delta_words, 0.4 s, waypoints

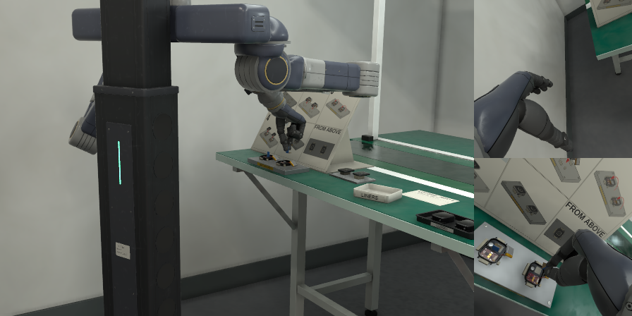R 157 338 1776, 0 100 0, 86 0 50, 0, tips 15 39 125, 17 50 125, 6 44 66, -10 42 58, -22 41 53. L -278 271 1998, 0 100 0, -58 0 -81, 96, tips 15 12 123, 21 -106 124, 4 -106 125, -13 -107 122, -28 -104 102. Base. Camera 411, 0 21 98, 100 0 0

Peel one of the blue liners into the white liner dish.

R right 12 up 3 near 20 ccw 1t501510497i501494498m500500500r500500499l500500500 L right 0 tipaway 0 B500500500
